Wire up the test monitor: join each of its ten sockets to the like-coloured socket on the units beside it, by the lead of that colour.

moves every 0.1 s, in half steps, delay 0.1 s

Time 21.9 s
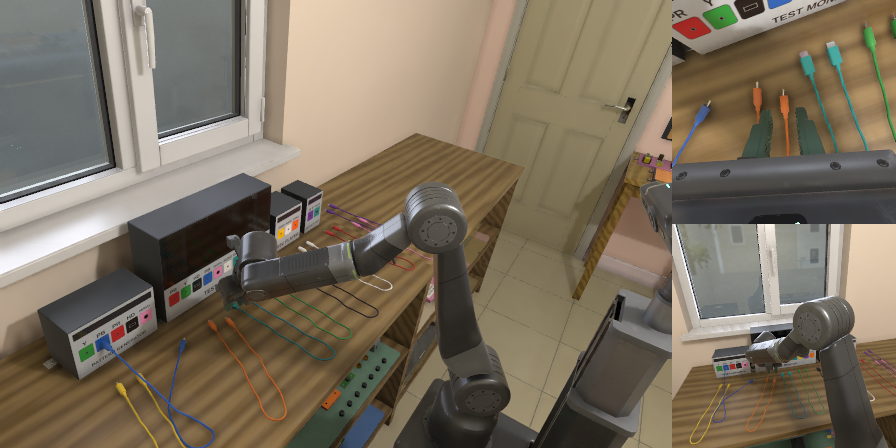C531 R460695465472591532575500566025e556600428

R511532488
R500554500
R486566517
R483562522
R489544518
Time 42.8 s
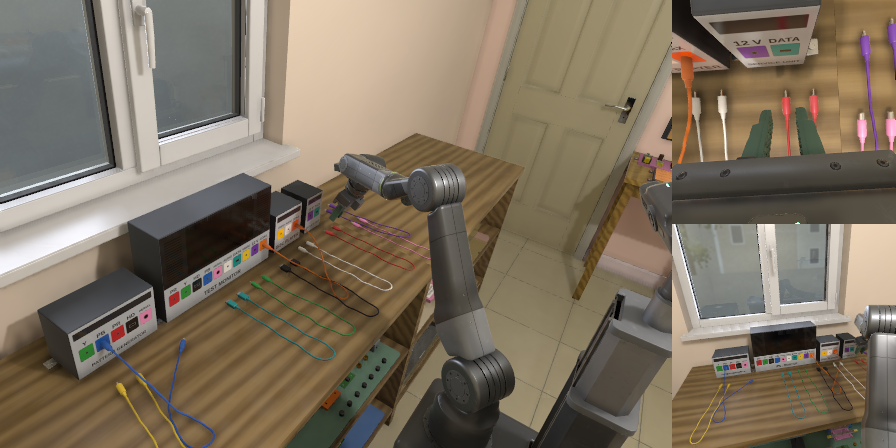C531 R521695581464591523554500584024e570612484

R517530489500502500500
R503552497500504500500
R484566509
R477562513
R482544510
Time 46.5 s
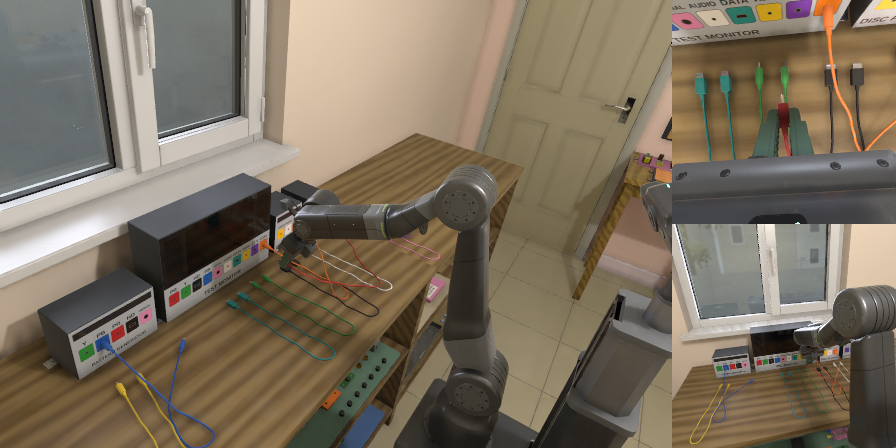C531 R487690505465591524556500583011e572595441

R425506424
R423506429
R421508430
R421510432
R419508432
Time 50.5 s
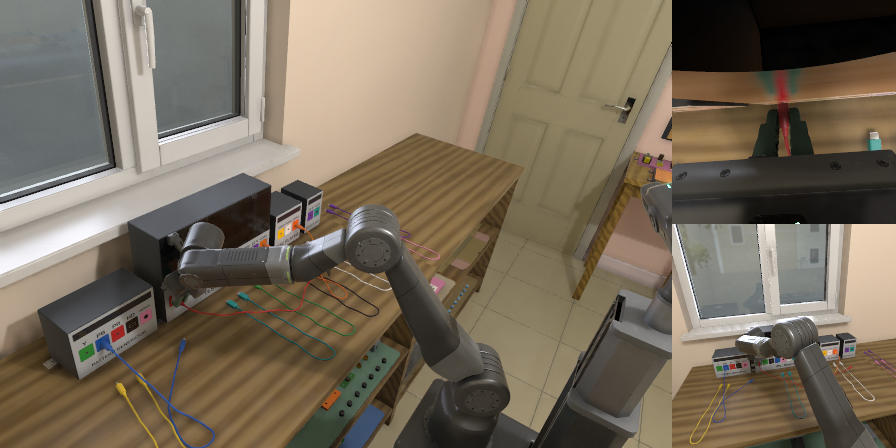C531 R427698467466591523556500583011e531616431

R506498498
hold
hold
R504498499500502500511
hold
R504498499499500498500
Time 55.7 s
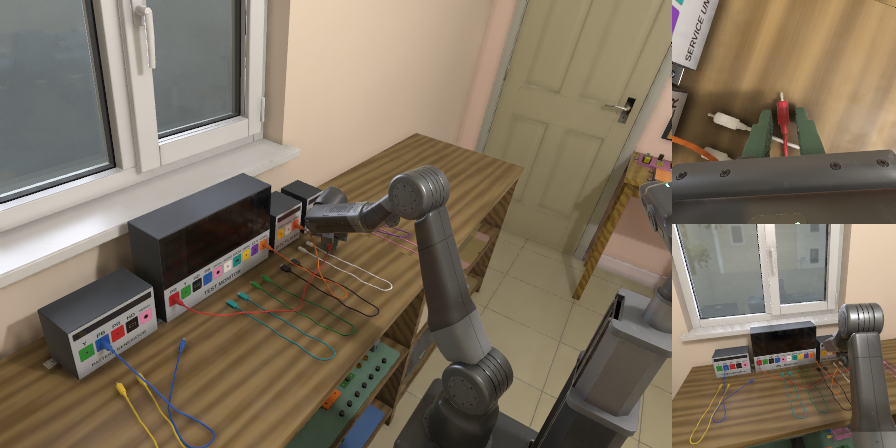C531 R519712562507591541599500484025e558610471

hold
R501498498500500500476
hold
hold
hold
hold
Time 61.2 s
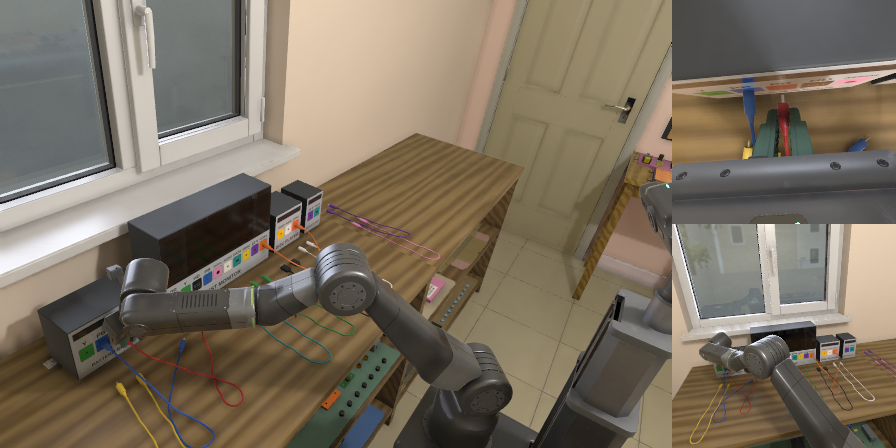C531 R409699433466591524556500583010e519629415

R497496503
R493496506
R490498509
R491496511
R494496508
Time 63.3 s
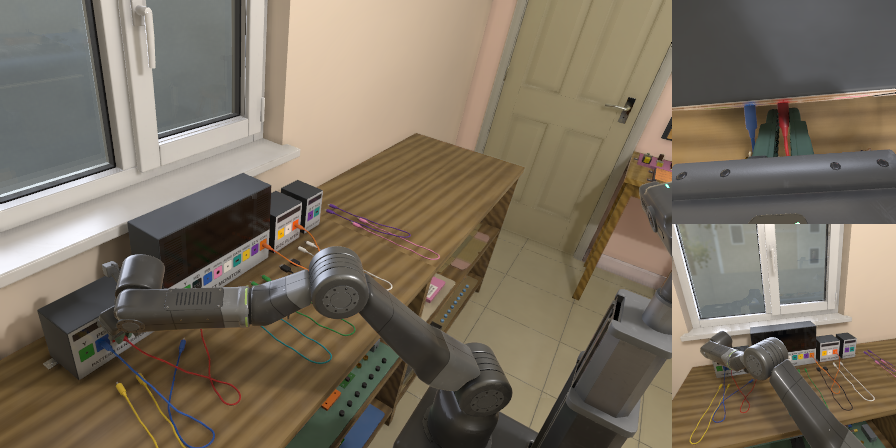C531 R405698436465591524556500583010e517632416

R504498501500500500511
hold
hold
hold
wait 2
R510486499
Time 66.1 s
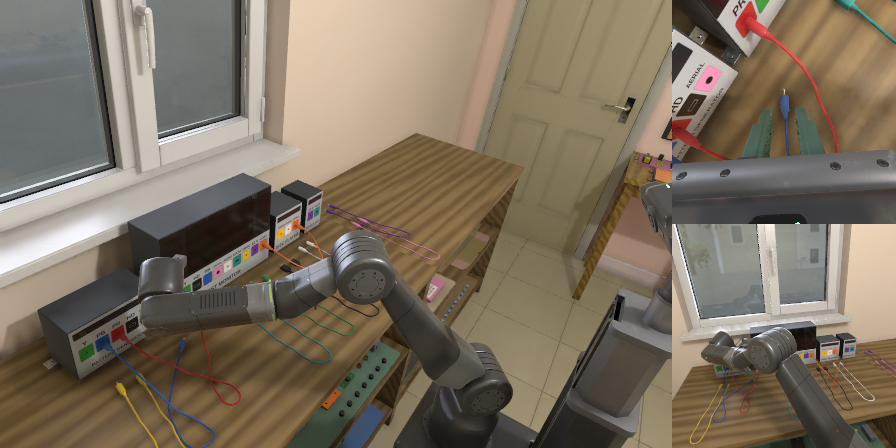C531 R434695442496591542600500509024e526621415

R502534485
R502554499500502500500
R502564522500502500500
R501560531500502500500
R501546523
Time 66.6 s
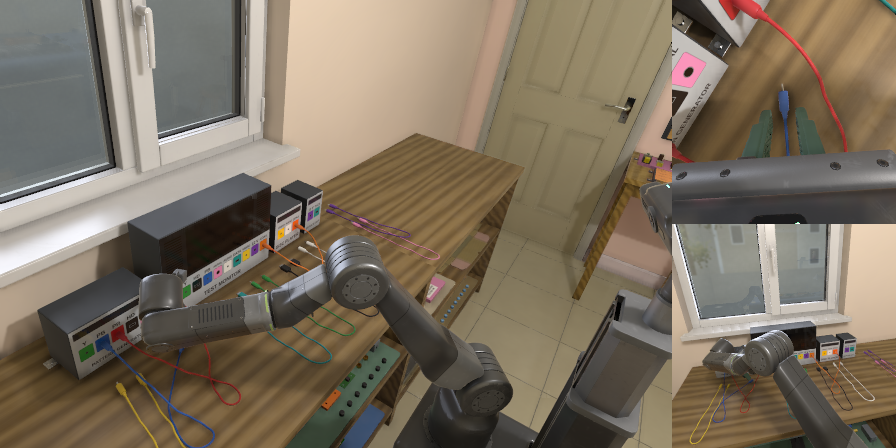C531 R434706443497591542600500507024e523624415

R501522510
R503506503
hold
R502498501500500500476
hold
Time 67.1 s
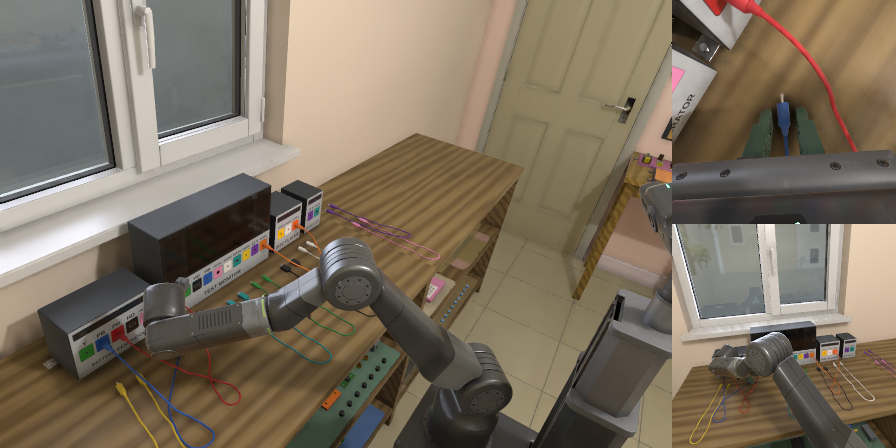C531 R434712446497591542600500506024e521626416

hold
hold
hold
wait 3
R504470486
R505440474500496500500
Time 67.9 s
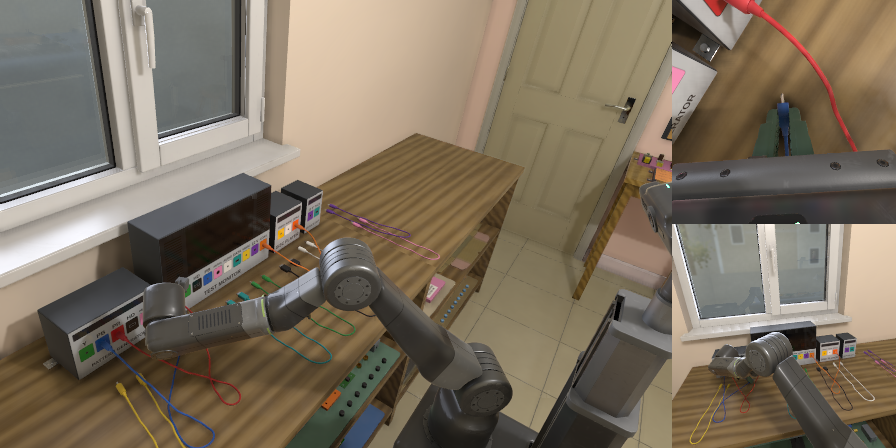C531 R434712446497591542600500506011e521626416

R505418467500484500500
R508416472500472500500
R515432495500470500500
R520454525500470500500
R523480549500468500500
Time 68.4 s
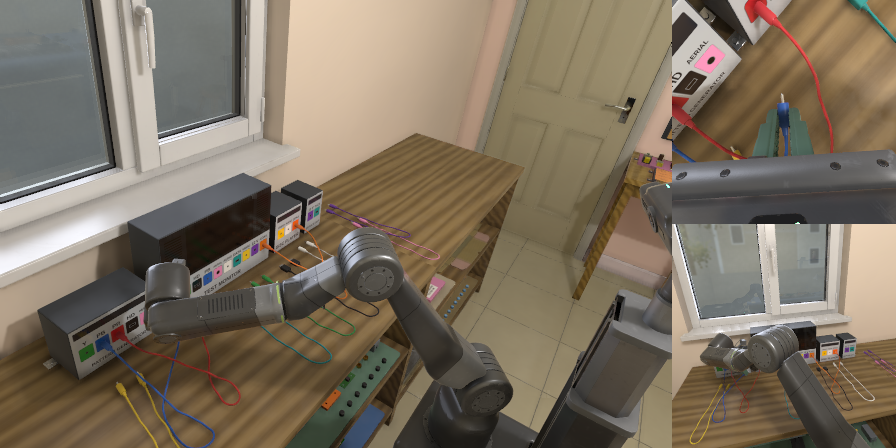C531 R435696439492591542598500521011e530618415

R525496562498466501500
R525504563500464500500
R525504563500464500500
R525506563500466500500
R524506566501466502500
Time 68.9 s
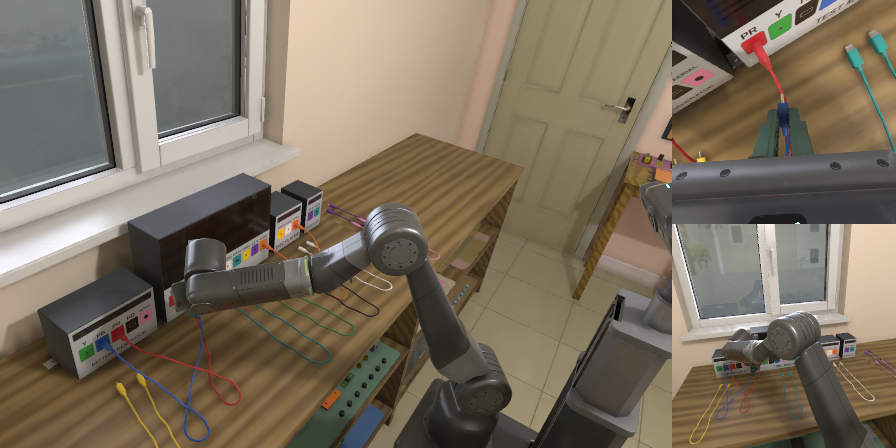C531 R441693454479591537587500550011e540609423

R524508568500464500500
R526506574500464500500
R523510583500466500500
R516512587500468500500
R496514576500480500500
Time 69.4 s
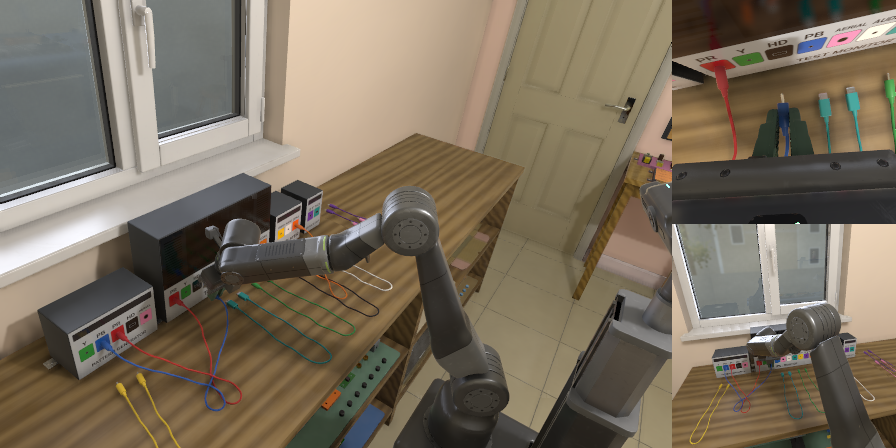C531 R448696475467591526563500578011e547605433

R481512556
R484508530
hold
hold
hold
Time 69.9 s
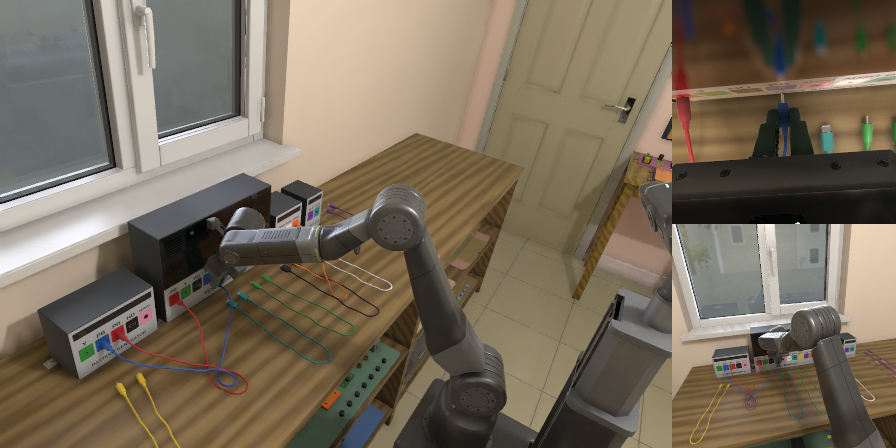C531 R445698488465591523556500583011e543608439

R496498501
R493498504
R490500507
R490498509
R493498506
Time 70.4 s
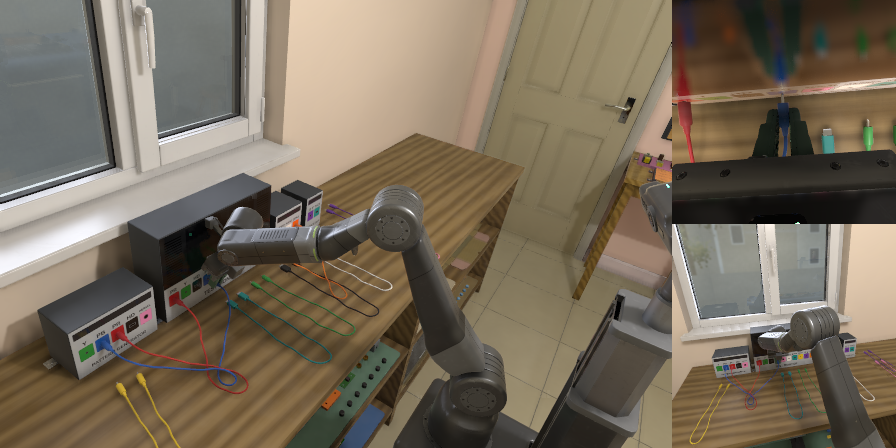C531 R444698488465591523556500583011e541609440

hold
hold
R493498504
R490498507
R488498508
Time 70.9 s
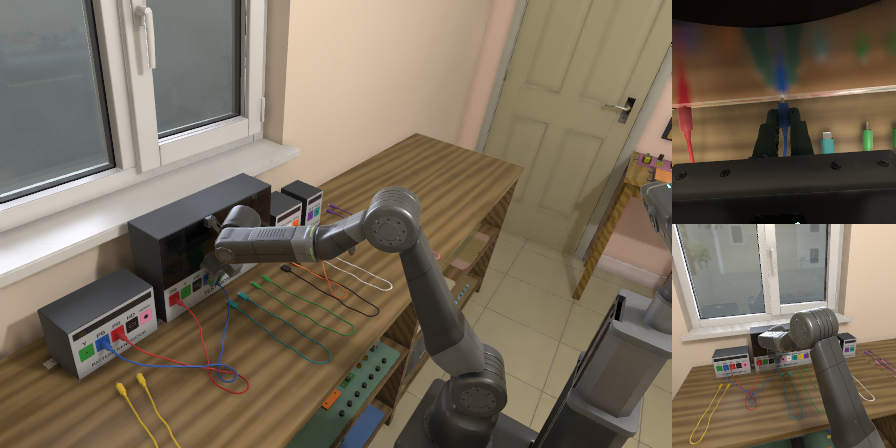C531 R443698489466591523556500583011e540610440

R488500510
R488500508
hold
hold
R500500500
R505500496
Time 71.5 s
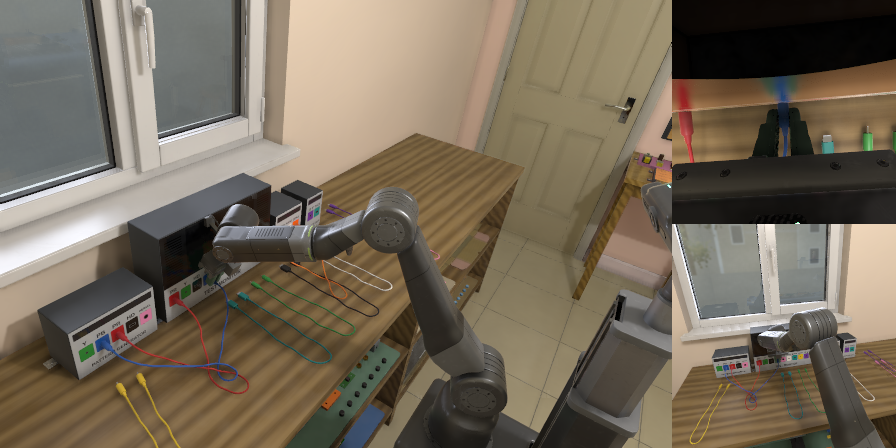C531 R442698490467591523556500583011e539611441

hold
hold
R506498498500500500511
hold
hold
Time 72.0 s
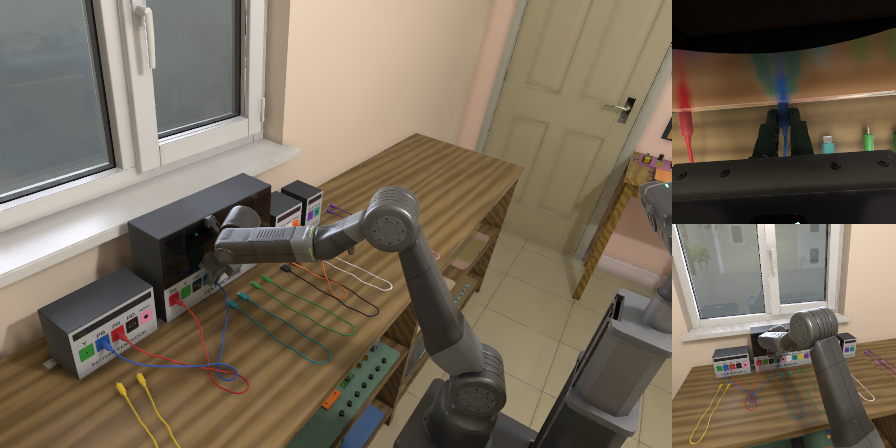C531 R442698490465590524556500583011e540610440

hold
hold
hold
R504496499500500500511
R521474500
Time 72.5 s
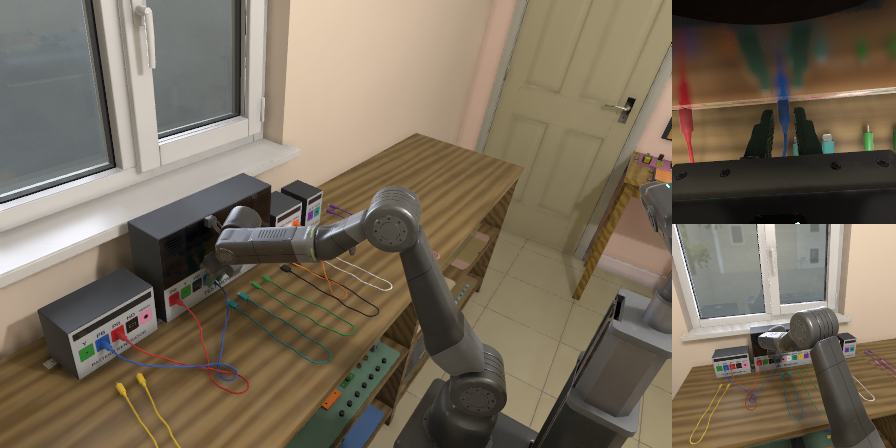C531 R442698489465591524556500583022e541610440

R542452506
R563454529500502500500
R576474552
R585490569500504500500
R586496572500504500500
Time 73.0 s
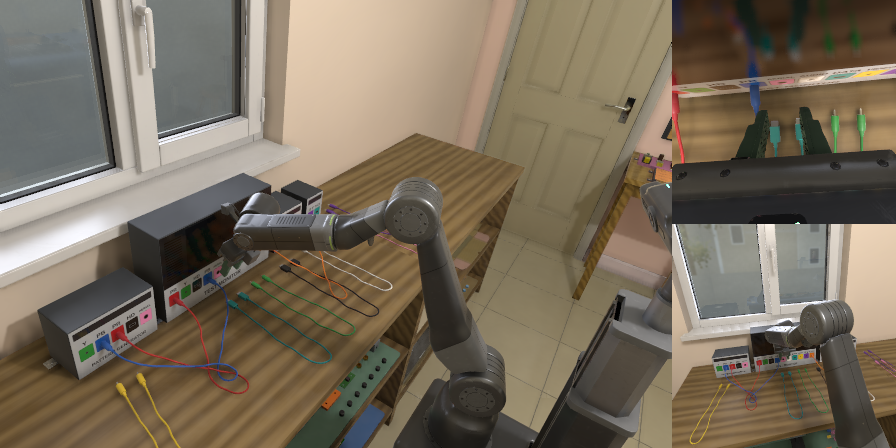C531 R452691493465591524557500582033e551604441

R587500574500506500500
R586500577500506500500
R585508575
R584514571499504498500
R576520565
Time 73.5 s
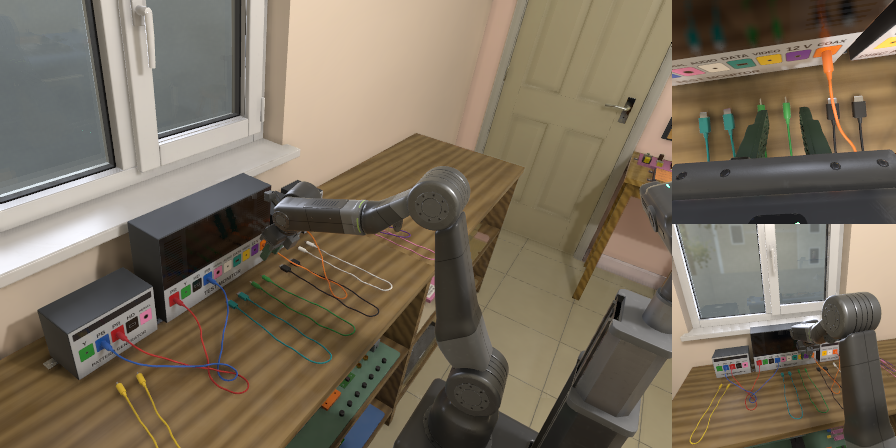C531 R477691516466590525560501580033e562599447

R562520553502504499500
R536514531
hold
R501498498500500500500
R501498498
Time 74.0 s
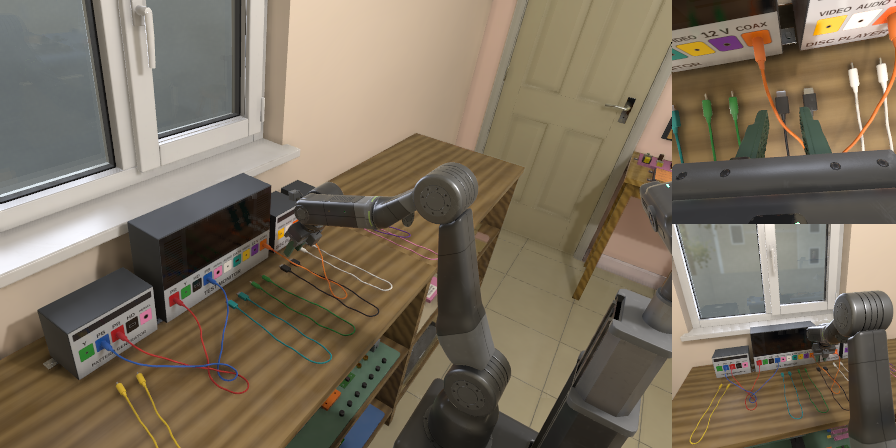C531 R490695527467591526562500579033e566599452

hold
R500500494
R499502467
R496504445
R491514450500498500500
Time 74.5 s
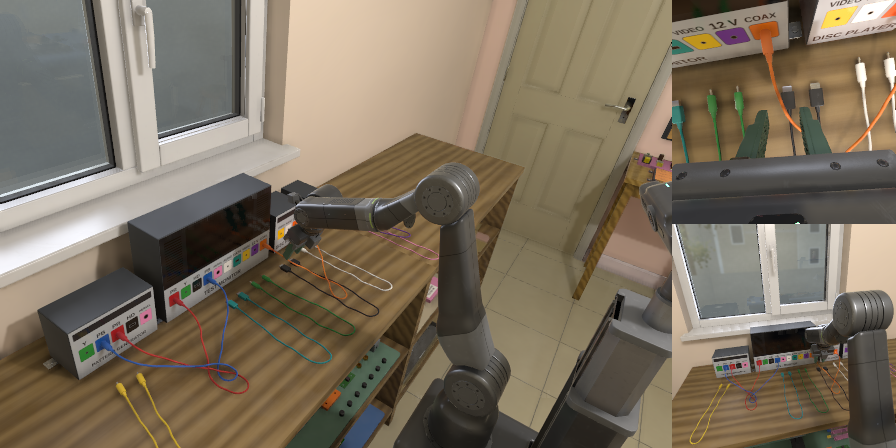C531 R490696523467591526562500578033e566599450

R486530469
R481550493
R479558513500498500500
R488546529
R501524539
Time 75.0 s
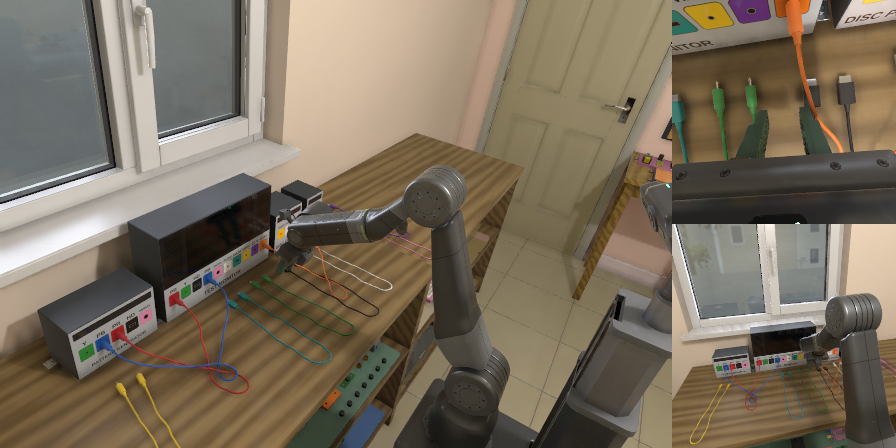C531 R485707519467591525560500580033e561601451

R513508542
R516504539
R509510524
R505520509
R502516499
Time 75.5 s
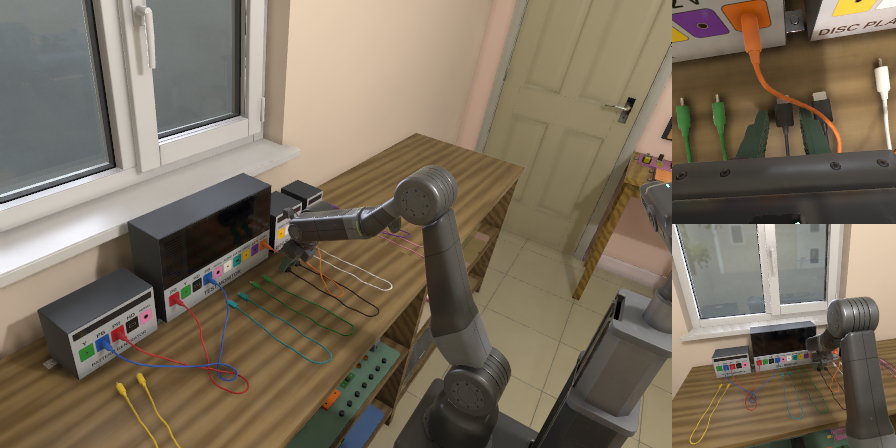C531 R487711529466591525560500580032e558604457

hold
hold
R502498499500500500468
hold
hold
hold
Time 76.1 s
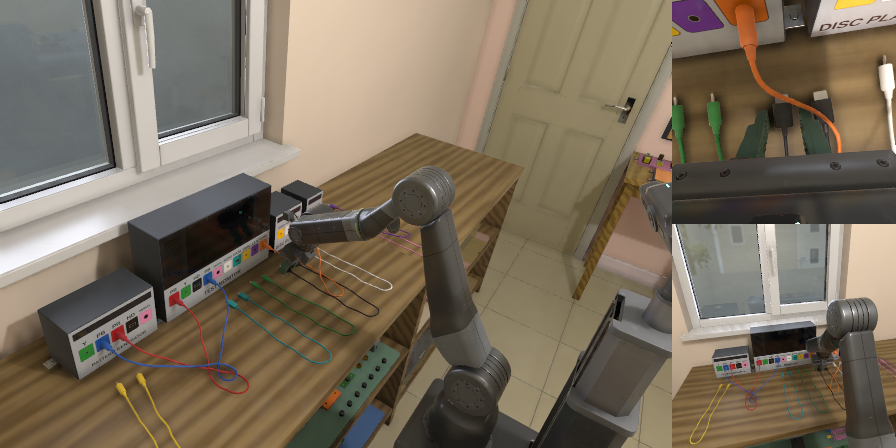C531 R487712529467591525561500580029e557605458

hold
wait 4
R499498498
R499500496
hold
hold
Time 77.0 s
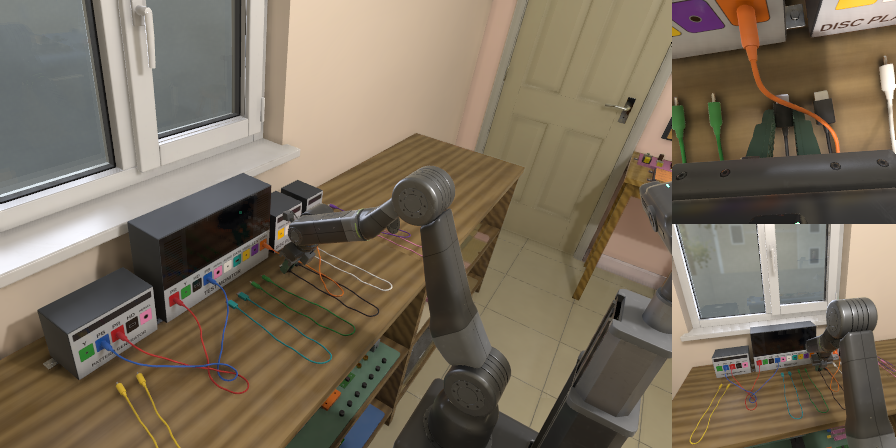C531 R487712528467591525561500580019e557605458

R517476487
R532452474
R539424470
R534412467
R520418454
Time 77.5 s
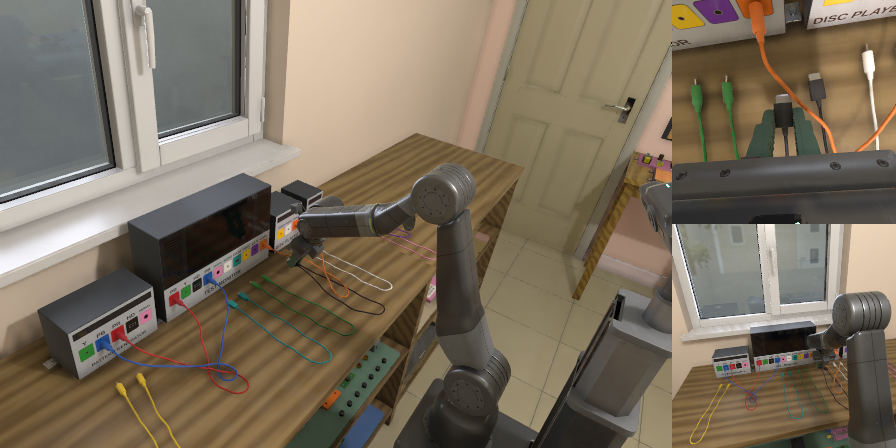C531 R493701523466591526560500580019e565600452

R505436438
R483462422500498500500
R466484408
R458498402
R456498402500498500500
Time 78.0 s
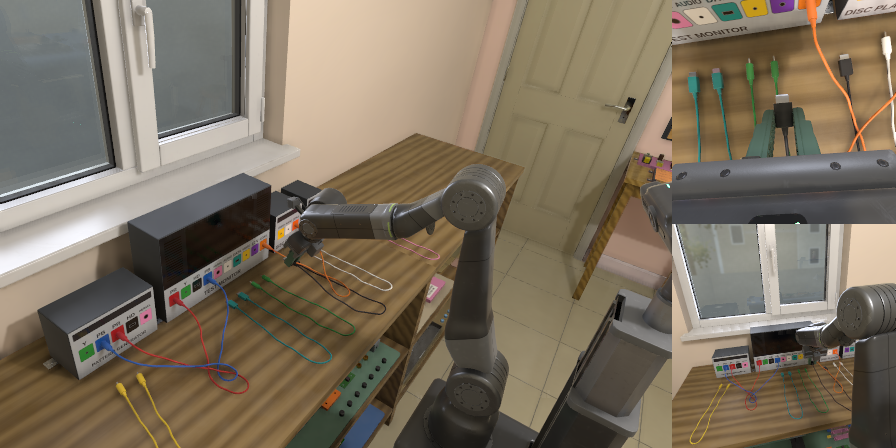C531 R490689503466591526560500580019e575594439

R455500405
R449500407498498501500
R444500410
R439500414498498501500
R432500420
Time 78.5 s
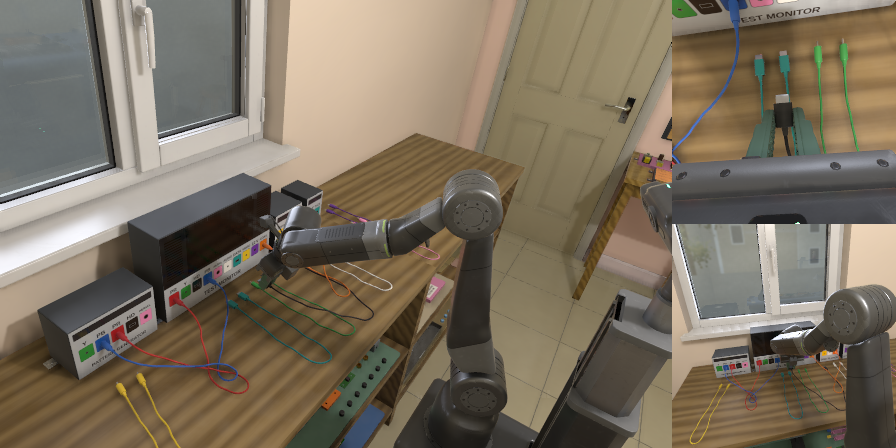C531 R476689478466591525559500581019e572594432

R429500423501498502500
R424500427501496502500
R419500432
R415500440498498501500
R414500442
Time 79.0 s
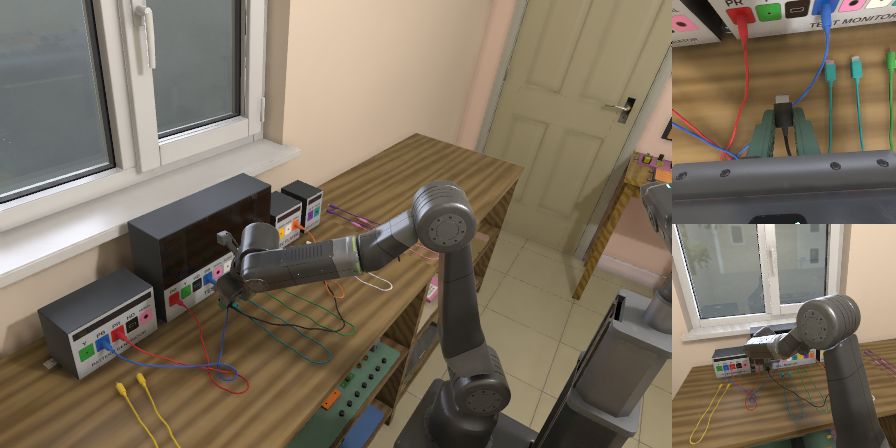C531 R457689460466591525558500582019e559598427

R411500445
R409500448500498500500
R410500450
R412502451501498502500
R418510462
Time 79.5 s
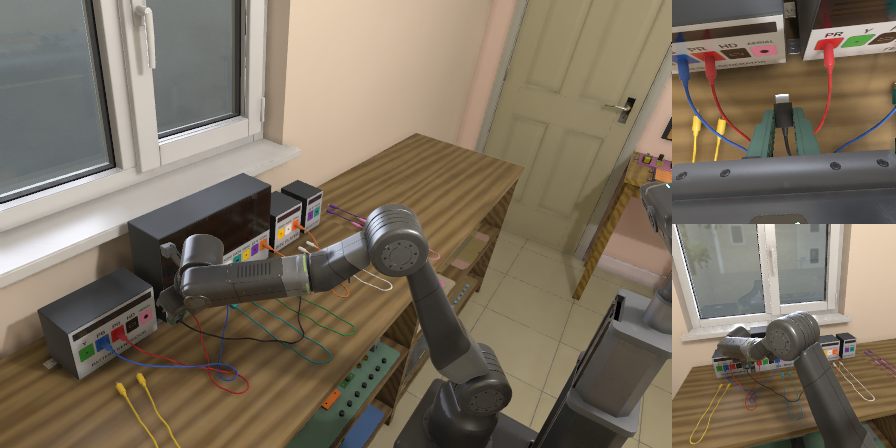C531 R430690443466591524557499582019e540610421

R426522476
R443534496
R461538510
R483524511
R495506506
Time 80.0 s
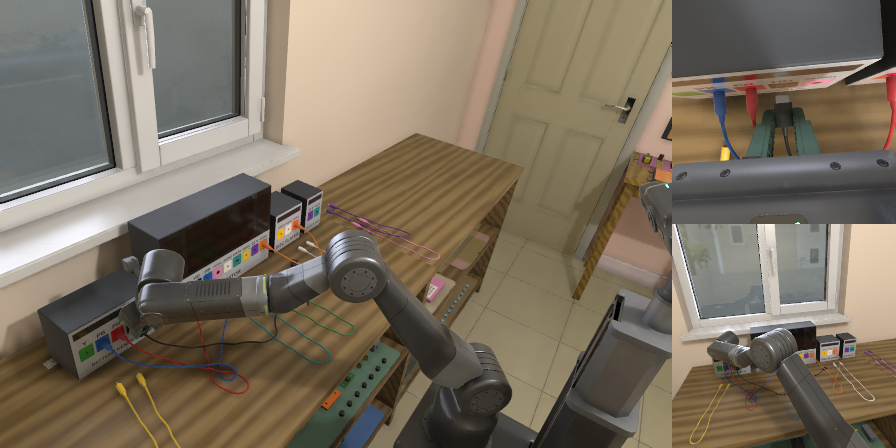C531 R413698440466591524556499583019e524623419

hold
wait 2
R504498501
R501498504
R498496507
R495498510
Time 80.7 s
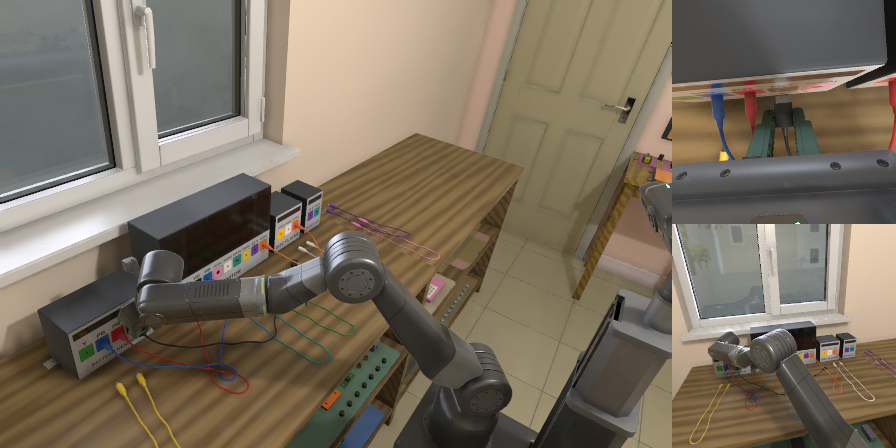C531 R413698441465591524556500583019e523624419

R491496511
R490498509
hold
hold
hold
R492498507
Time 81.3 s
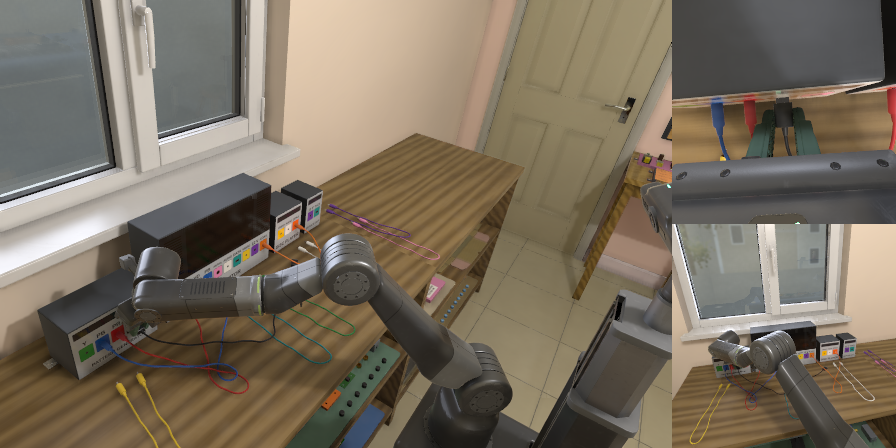C531 R411698442466591524556500583019e521626420

R486498510
R484498511
R483500513
hold
hold
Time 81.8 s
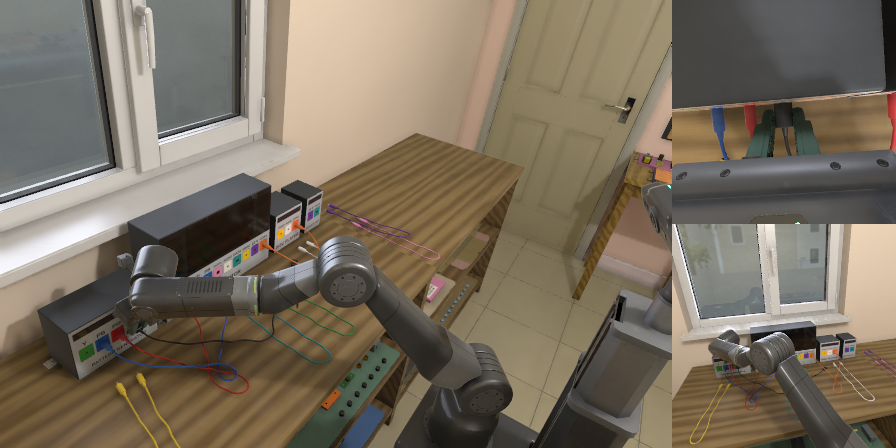C531 R410698443467592523556499583019e519628420

hold
R499498502
R504498499
R506498498
hold
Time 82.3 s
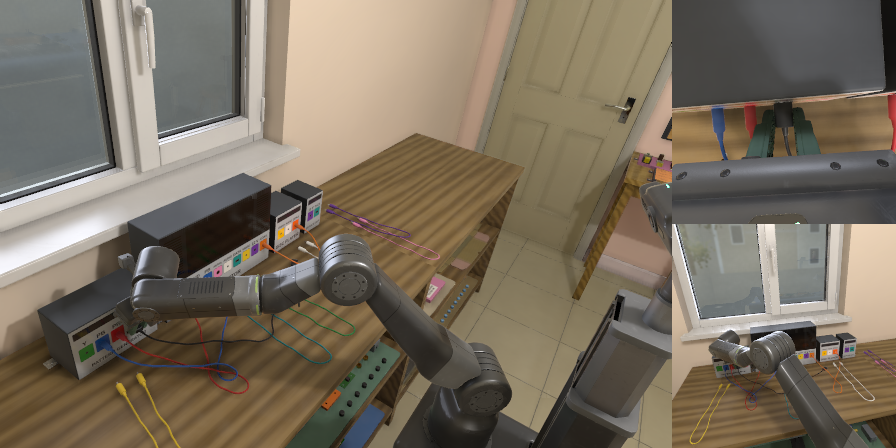C531 R410698443465591524556500583019e520627420

R506498500500500500500
hold
R502496501500500500500
hold
R504496499
hold
R504496499500500500511
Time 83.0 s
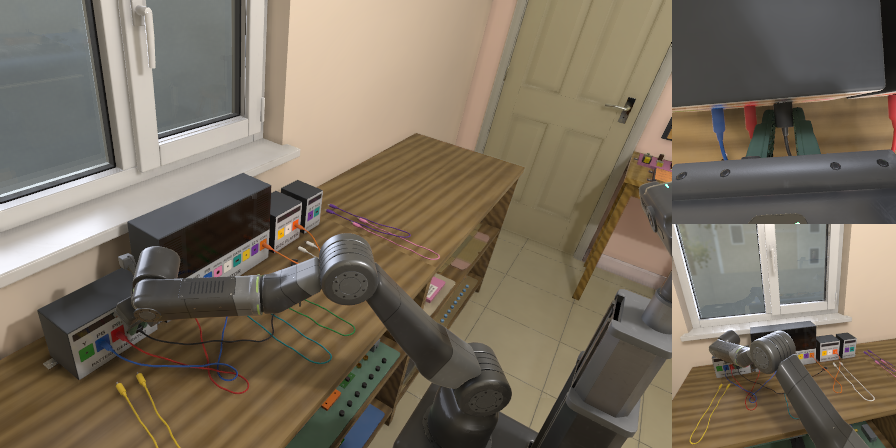C531 R410698443465591524556500583019e521626420

hold
hold
hold
hold
R517480501
R535458504500502500500
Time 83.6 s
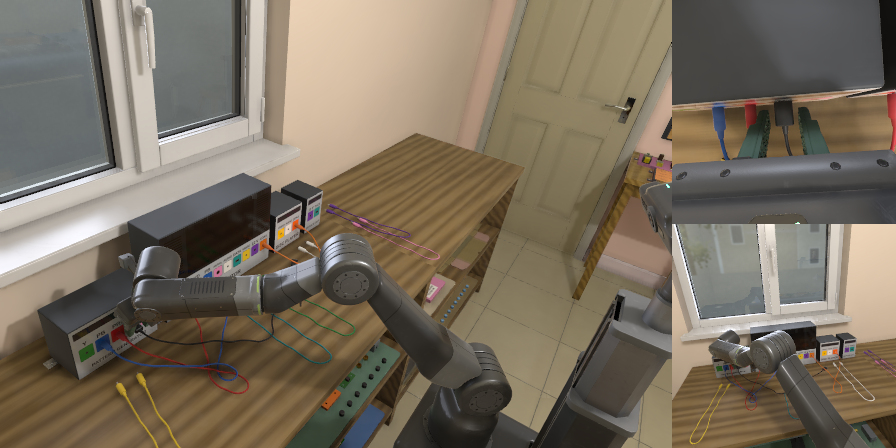C531 R410698443465591524556500583030e521626420

R555454523500508500500
R567470551500514500503
R574486572500520500500
R575494582500522500500
R575500582500524500500
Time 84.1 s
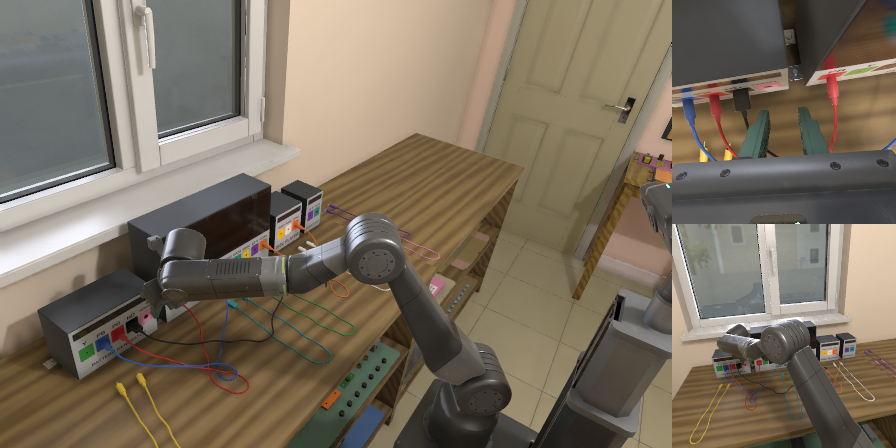C531 R423690450467591526562500578030e532615424

R575500584500526500500
R575500584499528498500
R573500585500530500500
R573500583500532500500
R575500582500532500500
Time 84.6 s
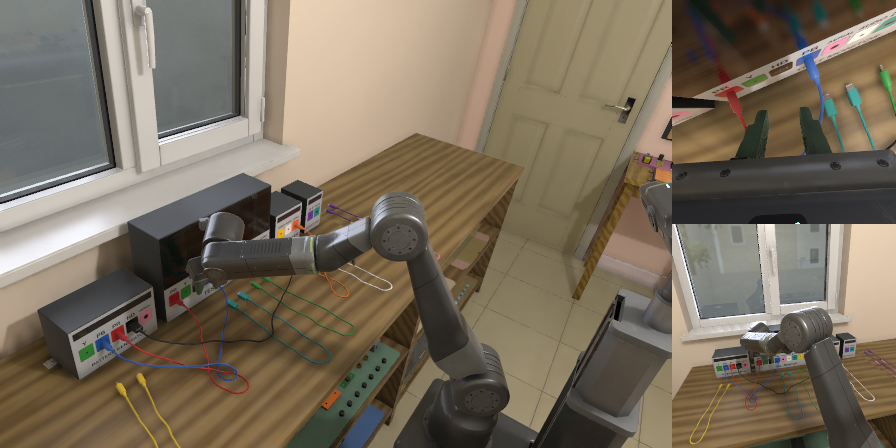C531 R444691475475591534581500559033e543607432

R575498582502530499500
R575500582502530499500
R575500582500530500500
R575500584500530500500
R575500584500528500500
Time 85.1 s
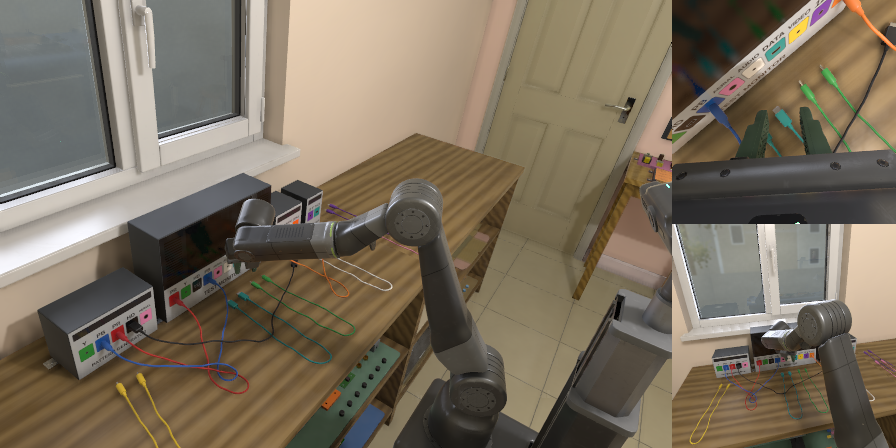C531 R462691496484591539593500536033e550604439

R575500582499526498500
R573500583501526498500
R572500581502524499500
R568500574500520500500
R559500564500514500500
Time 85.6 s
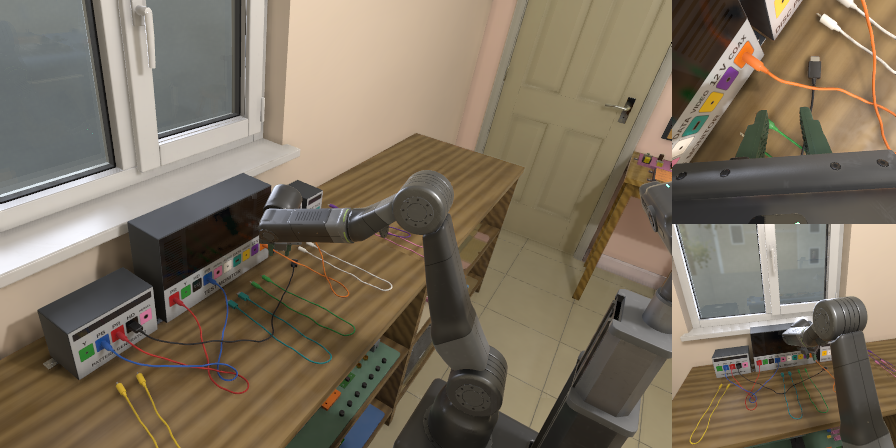C531 R482691518496591542599500511033e555603447

R537500539502508499500
R515498514502504499500
hold
hold
R502508470
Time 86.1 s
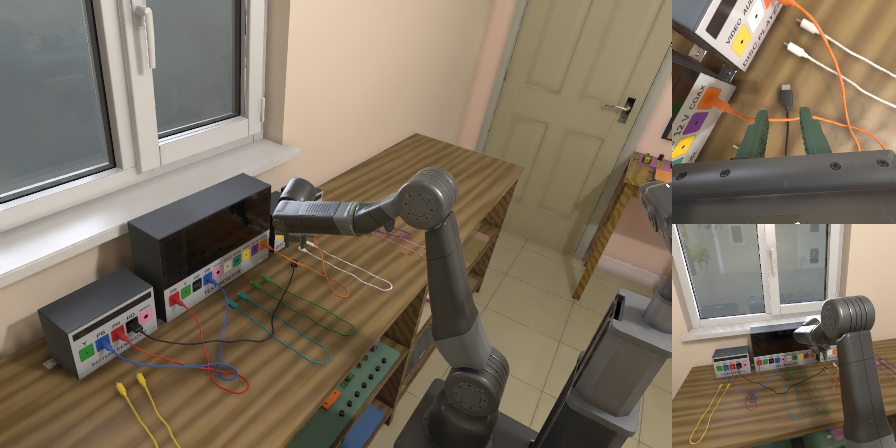C531 R492692530499591542600500502033e557603451

R502520445500502500500
R503524441
R502530458500502500500
R502546487500502500500
R502560514
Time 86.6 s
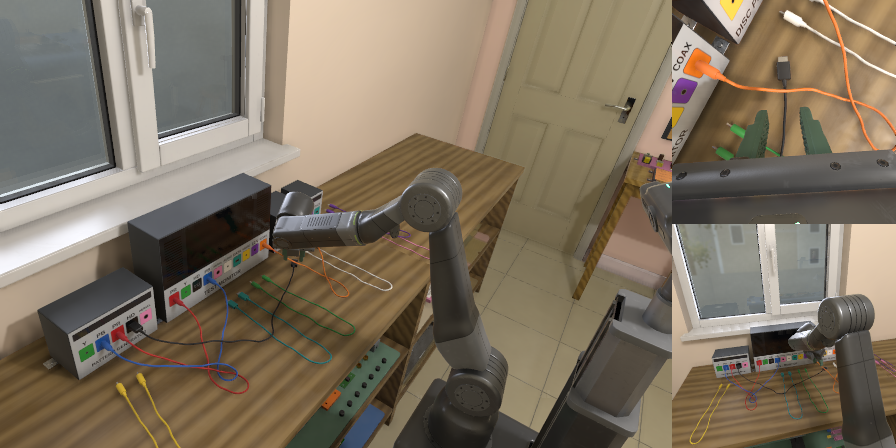C531 R492697519500591542600500500033e558601447

R503556530500502500500
R503546537
R502526549
R504510561
R502508549
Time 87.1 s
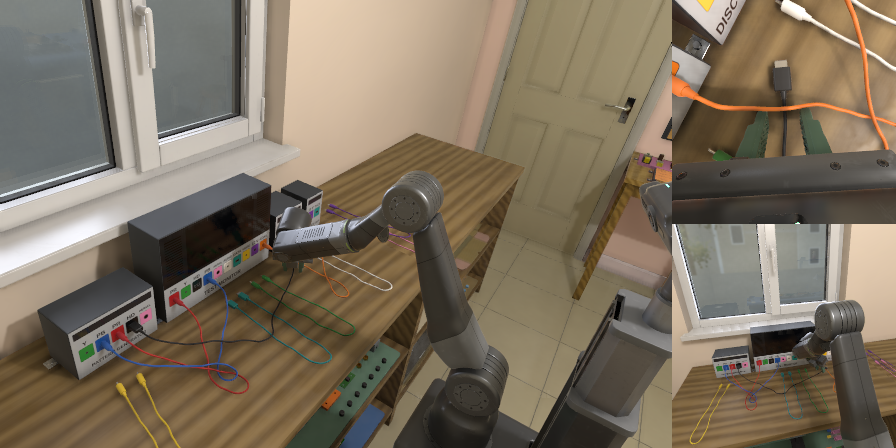C531 R492710528501591542600499499033e551607454

R500512529
R502510512500500500497
R501502504501500502496
R502498501501500502509
R502498499500500500490
